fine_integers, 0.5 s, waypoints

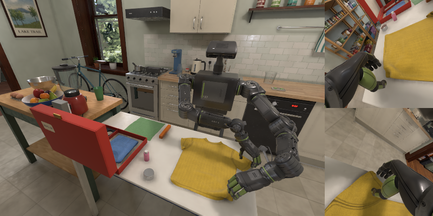R 375 263 840, -2 -4 -100, 26 96 -4, 45, tips 15 17 124, 21 77 125, 4 77 125, -12 77 121, -28 79 109. L 620 203 873, 0 -14 -99, -42 90 -13, 45, tips 15 -17 124, 21 -77 125, 4 -77 125, -13 -77 122, -28 -79 109. Base. Camera 1120 65 1469, -82 -36 -45, -41 91 1
37517,26271,84032,-4103,-31017,663,4524,1523,1683,12449,2122,7716,12522,402,7699,12516,-1239,7744,12146,-2798,7933,10944,62030,20277,87344,6671,-30371,2116,4516,1493,-1682,12400,2130,-7692,12507,415,-7705,12499,-1261,-7691,12165,-2791,-7883,10913,0,0,0

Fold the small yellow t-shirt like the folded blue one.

37377,27042,84007,-4104,-31030,665,3853,1573,2483,12349,2122,7366,12472,402,7499,12466,-1239,7444,12146,-2798,7733,10944,61673,19947,86394,6075,-30529,1894,3876,1543,-2482,12300,2080,-7342,12457,415,-7552,12450,-1261,-7491,12165,-2791,-7683,10913,-7,0,-1
